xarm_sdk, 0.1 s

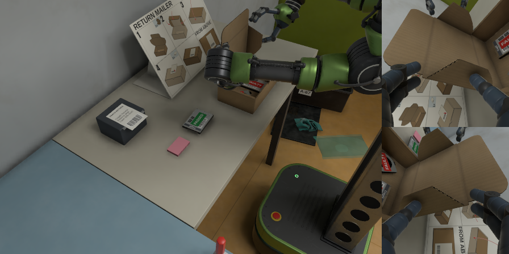R 456 -93 189, 47 85 -24, 41 3 91, 69, tips 0 -43 146, 12 42 146, -12 44 147. L 457 139 189, 46 -86 -23, -41 3 -91, 68, tips 0 43 145, 12 -42 147, -12 -43 147. Base. Camera 74 902 758, 40 -57 -72, -83 -55 -3
right.set_servo_cartesian([455.6, -92.5, 189.4, 104.8, -19.6, 146.1])
right.set_gripper_position(464)
right.move_thumb(0.0, -43.2, 146.1)
right.move_index(11.5, 41.9, 146.5)
right.move_middle(-11.5, 43.7, 147.0)
left.set_servo_cartesian([456.6, 139.2, 189.5, -104.4, -19.8, -146.9])
left.set_gripper_position(460)
left.move_thumb(0.0, 43.1, 145.5)
left.move_index(11.5, -41.9, 146.5)
left.move_middle(-11.5, -42.5, 146.7)
base.move(0.0, 0.0, 0.0)

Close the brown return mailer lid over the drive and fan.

right.set_servo_cartesian([463.5, -94.5, 183.8, 113.4, -33.0, 131.1])
right.set_gripper_position(456)
right.move_thumb(0.0, -42.1, 145.7)
right.move_index(11.5, 42.2, 146.5)
right.move_middle(-11.5, 42.7, 146.5)
left.set_servo_cartesian([464.9, 141.1, 183.7, -113.2, -33.0, -132.3])
left.set_gripper_position(457)
left.move_thumb(0.0, 43.2, 145.7)
left.move_index(11.5, -42.3, 147.3)
left.move_middle(-11.5, -42.2, 146.9)
base.move(0.0, 0.1, 0.0)
